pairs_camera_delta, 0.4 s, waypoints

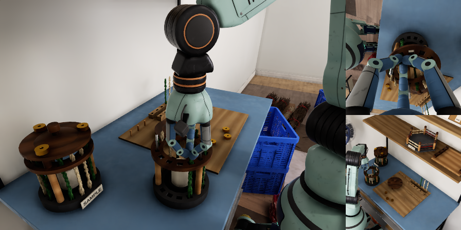R 35 81 459, 2 88 48, -74 -30 59, 2, tips 0 -10 147, 5 3 145, -10 6 147. Base. Camera 1258, 0 -88 -47

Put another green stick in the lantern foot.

position x=+0 y=+4 z=+2 rotation rx=-0.6 ry=-0.8 rz=-0.1 grip=-1 thumb thumb_x=+0 thumb_y=+7 thumb_z=-4 index index_x=-1 index_y=+0 index_z=-1 middle middle_x=+6 middle_y=-9 middle_z=-5 | base forward=+0 left=+0 turn_left=+0.0
